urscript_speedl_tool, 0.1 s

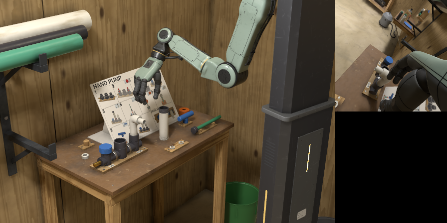R -79 793 1978, -1 100 3, -71 2 -70, 52, tips 19 21 149, 31 91 150, 8 91 150, -14 48 80. Base. Camera 1801, 0 40 92, 100 0 0

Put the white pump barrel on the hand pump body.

speedl(in_tool([-0.032, -0.213, 0.075, -0.07, 0.05, 0.22]), a=5)
rq_move(140)
set_thumb([0.000, 0.000, 0.000])
set_index([0.000, 0.000, 0.000])
set_middle([0.000, 0.000, 0.000])
set_ring([0.000, 0.000, 0.000])
set_base([0.000, 0.000, 0.00])
